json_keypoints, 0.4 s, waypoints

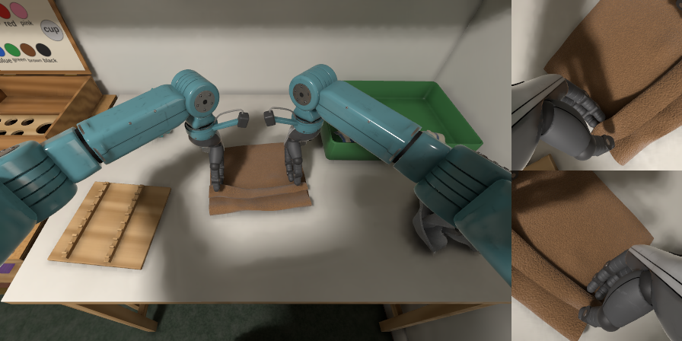R 523 -96 41, -64 -6 -77, 76 7 -64, 22, tips 15 28 124, 21 66 126, 4 66 126. L 507 91 40, -64 -5 -76, -76 -7 64, 24, tips 15 -29 124, 20 -67 125, 4 -69 125. Base. Head 0 52. Camera 167 0 519, 62 0 -78, 0 -100 0
{"right": {"points": [600.0, -88.3, 132.6, 506.9, -96.9, 54.4, 539.2, -94.1, 27.1], "thumb": [14.9, 28.3, 124.5], "index": [21.3, 65.7, 125.6], "middle": [4.2, 65.6, 125.6]}, "left": {"points": [583.9, 97.5, 132.1, 490.2, 89.8, 54.5, 523.6, 92.6, 26.2], "thumb": [14.7, -29.2, 124.5], "index": [20.3, -67.0, 124.8], "middle": [4.4, -69.0, 125.5]}, "base": [0.0, 0.0, 0.000], "head": [0.000, 0.901]}

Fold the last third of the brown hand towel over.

{"right": {"points": [596.4, -90.0, 147.2, 507.2, -97.7, 62.4, 554.9, -93.3, 31.1], "thumb": [14.8, 19.7, 124.5], "index": [21.3, 73.4, 125.5], "middle": [4.2, 73.5, 125.6]}, "left": {"points": [578.4, 96.7, 146.7, 488.1, 89.1, 62.6, 537.6, 93.3, 30.1], "thumb": [14.6, -19.2, 124.4], "index": [21.2, -74.5, 125.7], "middle": [3.9, -74.0, 125.4]}, "base": [0.2, -0.3, 0.000], "head": [0.000, 0.909]}
